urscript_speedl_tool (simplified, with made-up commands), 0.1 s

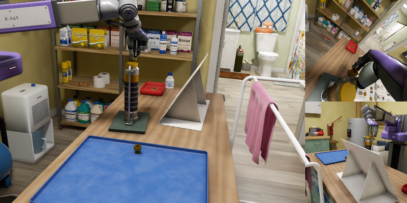R -69 217 1138, 0 100 0, 30 0 96, 21, tips 15 29 122, 24 65 123, 6 66 123, -9 32 78, -18 32 70. Base. Camera 503, 2 34 94, 100 -5 0

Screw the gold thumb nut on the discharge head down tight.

speedl(in_tool([0.000, 0.000, 0.000, 0.00, 0.00, 0.00]), a=5)
rq_move(239)
set_thumb([0.005, 0.059, -0.019])
set_index([-0.007, -0.034, -0.005])
set_middle([0.000, -0.032, -0.009])
set_ring([0.003, -0.003, -0.024])
set_little([0.009, -0.006, -0.022])
set_base([0.000, 0.000, 0.00])
